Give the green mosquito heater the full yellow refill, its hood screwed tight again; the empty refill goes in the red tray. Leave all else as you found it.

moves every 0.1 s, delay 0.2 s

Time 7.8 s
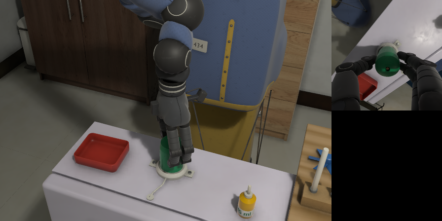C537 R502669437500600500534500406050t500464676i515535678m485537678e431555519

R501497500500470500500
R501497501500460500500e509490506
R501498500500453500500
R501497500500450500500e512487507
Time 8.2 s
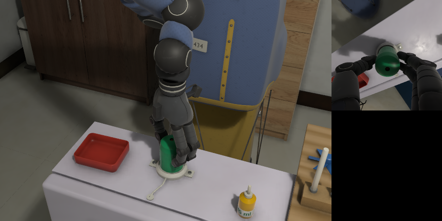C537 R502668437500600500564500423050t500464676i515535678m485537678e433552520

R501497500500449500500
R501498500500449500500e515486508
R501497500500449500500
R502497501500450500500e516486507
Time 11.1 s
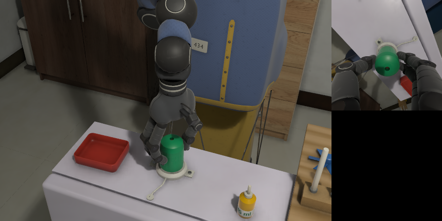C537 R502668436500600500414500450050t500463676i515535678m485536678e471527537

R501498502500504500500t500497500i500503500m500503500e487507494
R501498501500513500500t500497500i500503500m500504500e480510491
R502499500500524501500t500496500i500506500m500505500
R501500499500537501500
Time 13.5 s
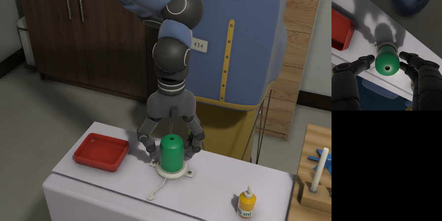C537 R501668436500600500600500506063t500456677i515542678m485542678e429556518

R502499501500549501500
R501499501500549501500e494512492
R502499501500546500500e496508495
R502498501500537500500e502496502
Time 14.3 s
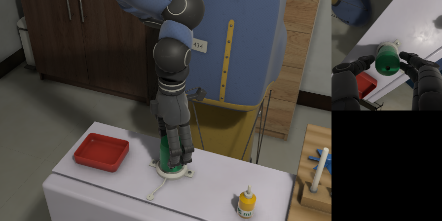C537 R501668437500600500531500405063t500456677i515542678m485542678e427561516

hold
Rt500505500i500495500m500495500
hold
Rt500505500i500495500m500495500
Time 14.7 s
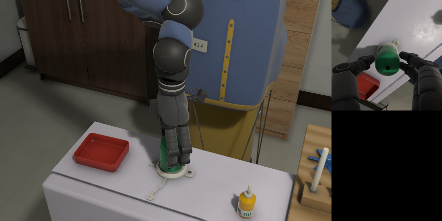C537 R501668437500600500527500404063t500456677i515542678m485542678e427560516

Rt500505500i500494500m500494500
Rt500505500i500499500m500499500
Rt500501499i500499499m500499499
Rt500510498i500492498m500492498
Rt500518495i500485496m500484496
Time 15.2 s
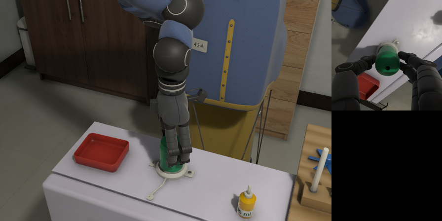C537 R501668437500600500528500404053t500462677i515538679m485538679e427560516

R501499500500498500500t500523493i500481495m500481495
R501498500500489500500i500482496
R501498500500477500500i500481496m500481496e505493503
R501498500500463500500t500522493
R501498500500454500500e509488506
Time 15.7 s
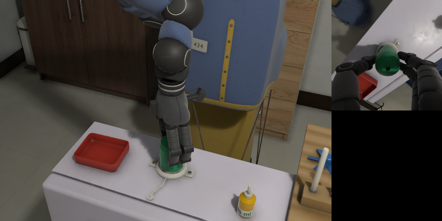C537 R501668437500600500539500408050t500464676i515536678m485536678e427560516

R501498500500451500500
R501498500500450500500e510488507
R501498500500449500500
R501498500500450500500e511487507
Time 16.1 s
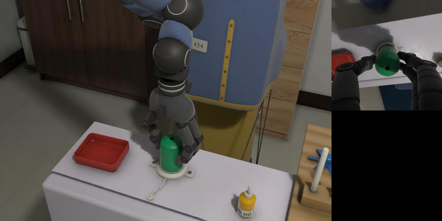C537 R501668437500600500588500453049t500464676i515536678m485536678e431555519

R501498500500450500500
R502498501500450500500e513487507
R502498501500450500500
R502498501500450500500e514487507
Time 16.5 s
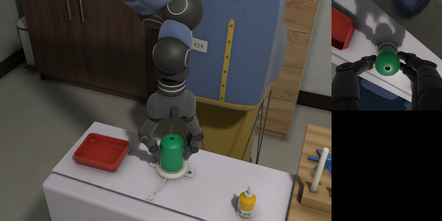C537 R501668436500600500597500526049t500464676i515536678m485536678e436549522

R502498501500450500500
R502498501500450500500e516487507
R501498501500450499500
R502498501500449500500e518487507
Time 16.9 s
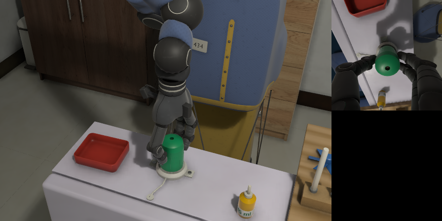C537 R502668436500600500552500585049t500464676i515536678m485536678e443543526

R502498501500448500500
R502497501500448500500e521487507
R501497501500448500500
R501498501500447500500e522489507
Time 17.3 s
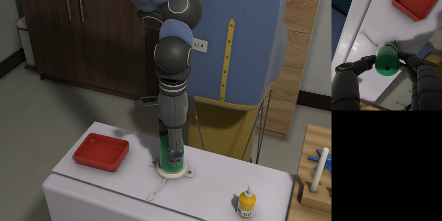C537 R502668436500600500478500598049t500464676i515536678m485536678e450537529

R501497501500447500500
R501497502500447500500
R501497502500448500500e524490507
R501496501500448500500
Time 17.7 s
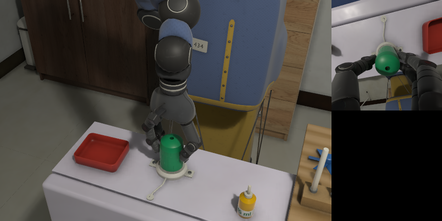C537 R502667436500600500415500553050t500463676i515536678m485535678e460531533

R501495501500447500500
R501495501500453500500
R501495501500463500500e502499500
R501494501500476500500e489503496
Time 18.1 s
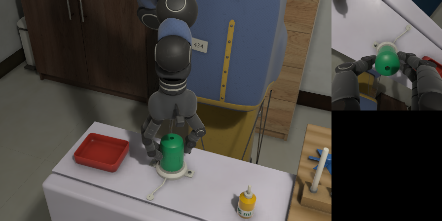C537 R502667436500600500403500477050t500463676i515536678m485535678e470527537

Re491503497
R501495501500498500500
hold
hold
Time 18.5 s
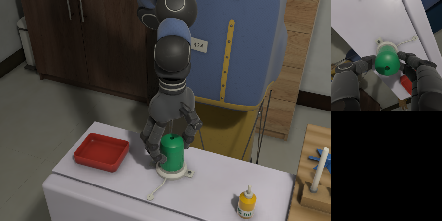C537 R502667437500600500413500450050t500463676i515536678m485535678e469527537

R501496501t500513497i500490498m500490498e495503496
R502498500t500501500i500499500m500499500e491505494
R501498500500502500500t500499500i500501500m500501500e489506494
R501498501500504500500t500498500i500502500m500502500e486507493
R502499501500512500500t500497500i500504500m500503500e481510491
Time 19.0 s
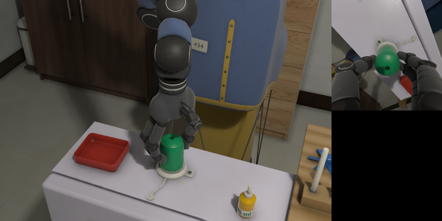C537 R502667437500600500413500450051t500463677i515536678m485536679e468527536

R502499500500524500500t500496500i500505500m500506500
R501500500500537501500
R502500500500547501500
R502499500500551500500m500501500
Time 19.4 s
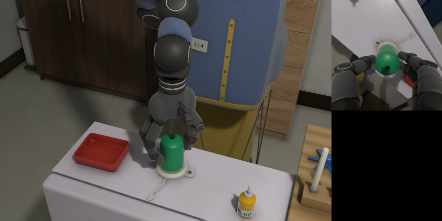C537 R502667436501600500405500468058t500459677i515540678m485539679e460530534

R501499500500552500500
R501499500500552500500e482514489
R502499500500552501500
R502498500500552501500
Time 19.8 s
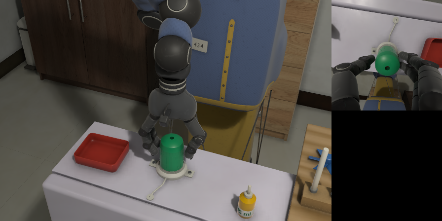C537 R502667436500600500408500540063t500457677i515542678m485543679e451536530

R501499500500552500500
R500500500500551500500e484516490
R500499500500550501500
R502499501500550501500
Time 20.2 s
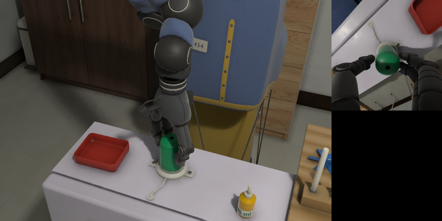C537 R502667436500600500464500593063t500457677i515542678m485543679e443542526

R502499501500550500500e486515490
R500500501500549500500
R500499501500549500500
R502499502501549500500e490515490
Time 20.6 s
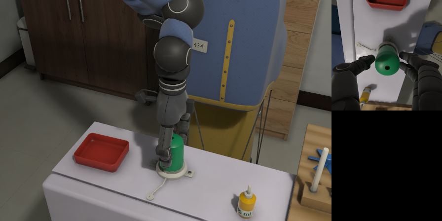C537 R502667436500600500538500592063t500457677i515542678m485543679e437548523

R502499501500550501500
R501499501500550501500e491514491
R501499501500549500500
R501499501500549500500e491514492
